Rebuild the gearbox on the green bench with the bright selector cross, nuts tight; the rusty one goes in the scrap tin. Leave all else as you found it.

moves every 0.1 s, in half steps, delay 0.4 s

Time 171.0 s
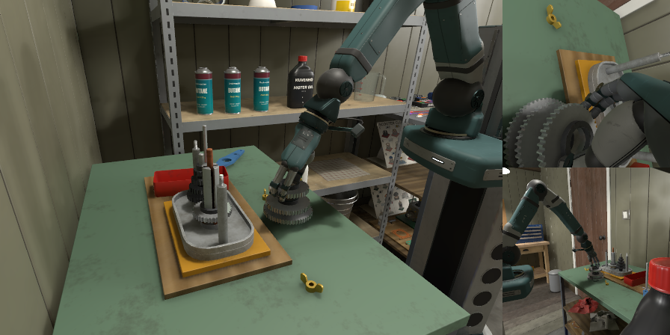C522 R522574404484594531440515422064t515507624i524587625m506587625e602457439

Rt499526497i498486499m501485497
hold
R500498502
hold
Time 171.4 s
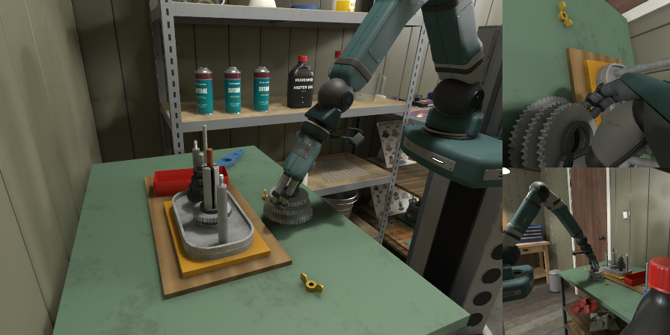C522 R523579403481593532444516419064t515507624i524587625m506587625e600459437

hold
R500498502
hold
hold
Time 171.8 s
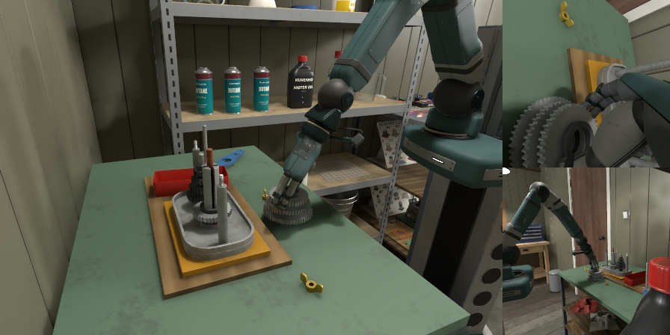C522 R523579403481593532444516419064t513507624i524586625m507587625e600459437

R498502502t501514499i499493500m500493499
Rt501500500i500500501m500499500
Rt500498500i500502500m500502500
R500496502500500500500t500496500i500504500m500504500
R502476502t500491500i500510499m500511500
R500450502t501490500i500511500m500511500
R498430500t501494500i500507500m499507500
R494420498
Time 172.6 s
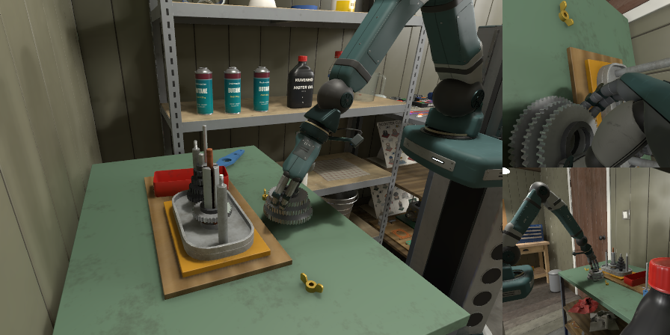C522 R523579403481593532444516419069t514504624i524588626m507588625e599459437

R480414492500498504500t501501500m499499500
R464414484500498506500
R442422476498496510500
R424434467498496512500
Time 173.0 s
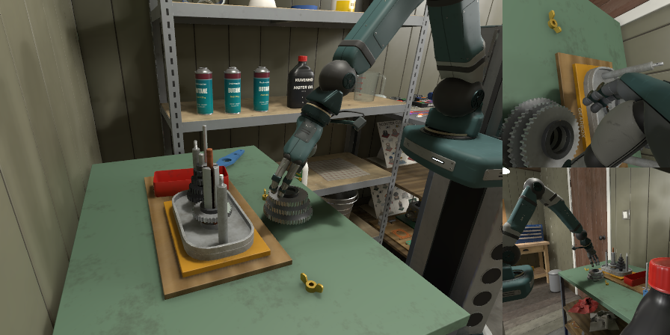C522 R522567403480593532444516419089t514495624i524598625m507598625e605455440

R414450461498494514500
R410462459498494516500
R412468459498494516500
R416470461496496516500
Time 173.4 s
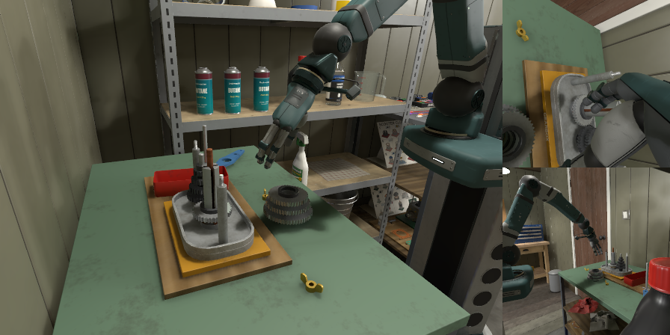C522 R513550399474592530445512417087t515496624i524598625m506598625e609453442

R432476467496496514500
R450486476498496510500
R468502486500498508500
R482516492
